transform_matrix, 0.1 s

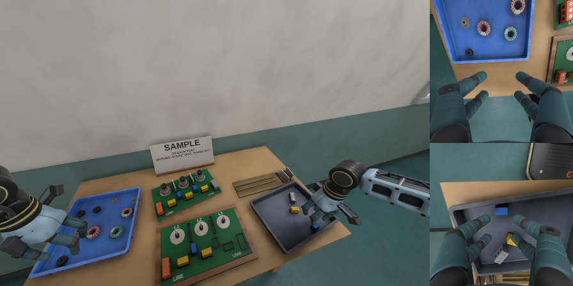R 338 -433 62, 0 0 -100, -9 100 0, 34, tips 19 -25 131, 19 25 131, -19 25 131, -19 -25 131. L 346 323 176, 0 0 -100, 0 -100 0, 44, tips 19 30 131, 19 -30 131, -19 -30 131, -19 31 131. Base. Camera 138 -17 587, 80 -15 -58, -19 -98 0
right matrix: -0.996 -0.095 -0.003 0.338 -0.095 0.996 -0.001 -0.433 0.003 -0.001 -1.000 0.062; gripper: 0.034; thumb: 0.019 -0.025 0.131; index: 0.019 0.025 0.131; middle: -0.019 0.025 0.131; ring: -0.019 -0.025 0.131
left matrix: 1.000 0.000 -0.002 0.346 0.000 -1.000 0.001 0.323 -0.002 -0.001 -1.000 0.176; gripper: 0.044; thumb: 0.019 0.030 0.131; index: 0.019 -0.030 0.131; middle: -0.019 -0.030 0.131; ring: -0.019 0.031 0.131
base: 0.000 0.000 0.000

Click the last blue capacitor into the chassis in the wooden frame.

right matrix: -0.989 -0.147 -0.004 0.339 -0.147 0.989 -0.001 -0.432 0.004 0.000 -1.000 0.060; middle: -0.019 0.026 0.131
left matrix: 1.000 0.000 0.000 0.346 0.000 -1.000 0.001 0.323 0.000 -0.001 -1.000 0.176; ring: -0.019 0.030 0.131
